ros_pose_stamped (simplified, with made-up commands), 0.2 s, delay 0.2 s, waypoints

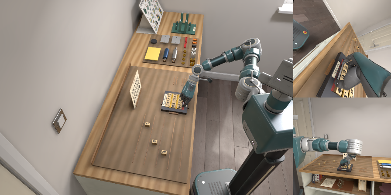R 269 -422 903, 32 -12 -94, 34 94 0, 36, tips 16 13 125, 15 84 126, 6 45 64, -10 41 58, -22 41 53. Base. Camera 623 487 2030, -8 -65 -75, -99 14 -2
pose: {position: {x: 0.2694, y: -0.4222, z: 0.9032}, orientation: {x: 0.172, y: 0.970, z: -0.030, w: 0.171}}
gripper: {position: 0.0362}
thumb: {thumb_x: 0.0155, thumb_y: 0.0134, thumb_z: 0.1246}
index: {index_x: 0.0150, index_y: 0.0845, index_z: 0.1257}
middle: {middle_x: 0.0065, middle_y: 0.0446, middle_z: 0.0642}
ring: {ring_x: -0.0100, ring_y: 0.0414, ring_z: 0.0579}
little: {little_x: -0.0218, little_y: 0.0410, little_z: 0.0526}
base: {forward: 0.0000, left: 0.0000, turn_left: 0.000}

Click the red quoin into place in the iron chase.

pose: {position: {x: 0.2700, y: -0.4224, z: 0.9042}, orientation: {x: 0.174, y: 0.969, z: -0.030, w: 0.174}}
gripper: {position: 0.0382}
thumb: {thumb_x: 0.0154, thumb_y: 0.0119, thumb_z: 0.1247}
index: {index_x: 0.0150, index_y: 0.0854, index_z: 0.1258}
middle: {middle_x: 0.0065, middle_y: 0.0446, middle_z: 0.0641}
ring: {ring_x: -0.0100, ring_y: 0.0415, ring_z: 0.0576}
little: {little_x: -0.0215, little_y: 0.0410, little_z: 0.0526}
base: {forward: 0.0006, left: 0.0003, turn_left: 0.000}
